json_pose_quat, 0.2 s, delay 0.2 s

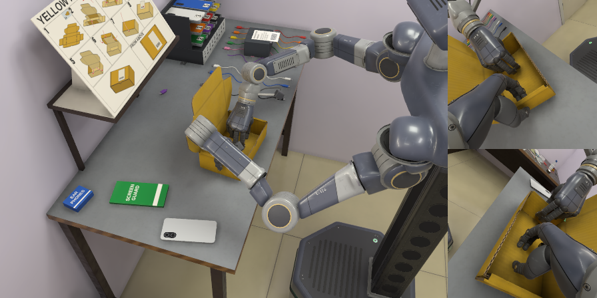R 511 -40 17, 0 0 -100, 15 99 0, 30, tips 16 22 124, 23 66 125, 6 68 125, -10 41 65, -21 40 58. L 544 105 40, 2 12 -99, 14 98 13, 13, tips 15 -34 122, 23 -62 123, 7 -63 124, -10 -43 56, -22 -42 51. Base. Camera 273 907 1005, 21 -65 -73, -96 -29 -2
{"right": {"position": [0.511, -0.040, 0.017], "rotation": [0.000, -0.076, -0.997, 0.002], "gripper": 0.030, "thumb": [0.016, 0.022, 0.124], "index": [0.023, 0.066, 0.125], "middle": [0.006, 0.068, 0.125], "ring": [-0.010, 0.041, 0.065], "little": [-0.021, 0.040, 0.058]}, "left": {"position": [0.544, 0.105, 0.040], "rotation": [0.005, 0.071, 0.995, 0.063], "gripper": 0.013, "thumb": [0.015, -0.034, 0.122], "index": [0.023, -0.062, 0.123], "middle": [0.007, -0.063, 0.124], "ring": [-0.010, -0.043, 0.056], "little": [-0.022, -0.042, 0.051]}, "base": [0.000, 0.000, 0.000]}

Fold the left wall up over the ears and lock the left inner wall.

{"right": {"position": [0.510, -0.041, 0.005], "rotation": [0.002, -0.074, -0.997, 0.000], "gripper": 0.028, "thumb": [0.015, 0.025, 0.124], "index": [0.024, 0.068, 0.125], "middle": [0.006, 0.069, 0.125], "little": [-0.021, 0.039, 0.058]}, "left": {"position": [0.544, 0.106, 0.038], "rotation": [0.007, 0.070, 0.994, 0.079], "gripper": 0.000, "thumb": [0.018, -0.062, 0.110], "index": [0.022, -0.047, 0.119], "middle": [0.006, -0.047, 0.118], "little": [-0.021, -0.042, 0.051]}}
